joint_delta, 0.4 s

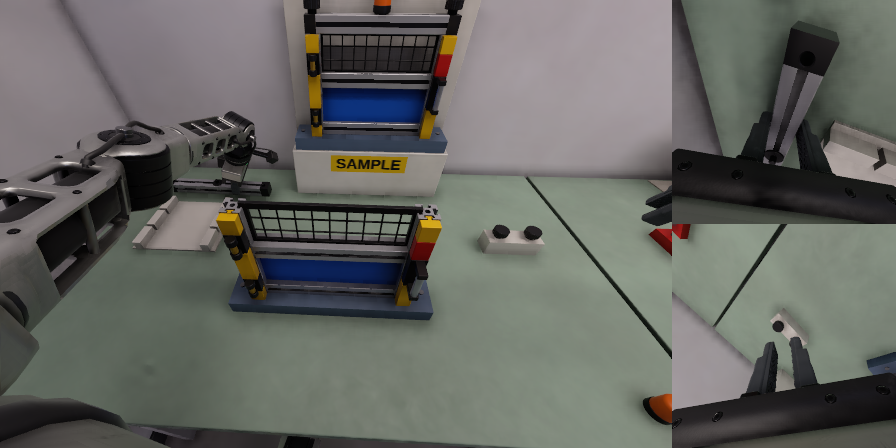R joints 120 69 -112 107 -92 75 146, 489 -340 243, 40 0 -92, -87 32 -38, 17. L joints 79 27 -102 24 -102 64 -72, 632 451 32, 18 37 -91, -95 -17 -25, 31. Torso joints 402. Base. Head 15 45. Camera 120 21 478, 68 18 -71, 26 -97 0

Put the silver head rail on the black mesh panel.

R500502500502499500501500 L603605476787465620649470 B500500500
